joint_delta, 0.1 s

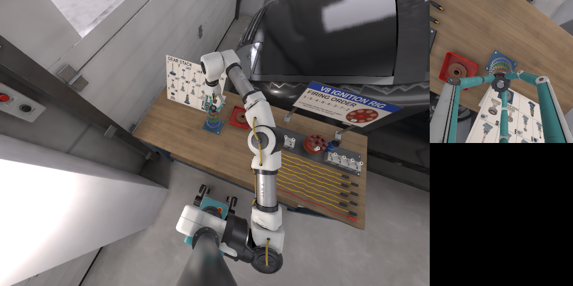R joints 128 -15 -122 37 -43 92 135, 619 204 219, 0 0 -100, 1 100 0, 34, tips 0 -24 198, 21 3 198, -16 19 199. Torso joints 230. Camera 168 18 925, 33 13 -93, 35 -94 0

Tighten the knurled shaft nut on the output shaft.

R499498497493503503528485t501521494i466508490m515463488
